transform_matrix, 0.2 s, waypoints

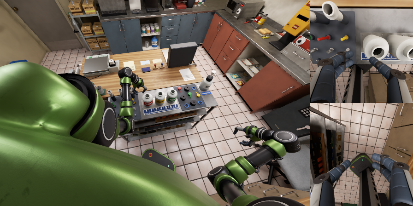R 499 -397 211, 1 0 -100, -57 -82 0, 50, tips 0 -34 146, 12 33 147, -12 33 147. L 497 403 209, 0 0 -100, 58 -82 0, 36, tips 0 27 146, 12 -26 147, -12 -26 147. Base. Camera 89 34 933, 45 24 -86, 48 -88 0
right matrix: 0.823 -0.569 0.006 0.499 -0.569 -0.823 0.001 -0.397 0.004 -0.005 -1.000 0.211; gripper: 0.050; thumb: 0.000 -0.034 0.146; index: 0.012 0.033 0.147; middle: -0.012 0.033 0.147
left matrix: 0.817 0.577 -0.001 0.497 0.577 -0.817 -0.003 0.403 -0.002 0.002 -1.000 0.209; gripper: 0.036; thumb: 0.000 0.027 0.146; index: 0.012 -0.026 0.147; middle: -0.012 -0.026 0.147
base: 0.000 0.000 0.000

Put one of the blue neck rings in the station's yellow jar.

right matrix: 0.823 -0.569 0.004 0.500 -0.569 -0.823 0.002 -0.396 0.002 -0.004 -1.000 0.211; gripper: 0.051; thumb: 0.000 -0.035 0.146; index: 0.012 0.034 0.147; middle: -0.012 0.034 0.147
left matrix: 0.817 0.577 -0.002 0.499 0.577 -0.817 -0.002 0.403 -0.003 0.001 -1.000 0.208; gripper: 0.037; index: 0.012 -0.027 0.147; middle: -0.012 -0.027 0.147
base: 0.013 -0.011 0.054
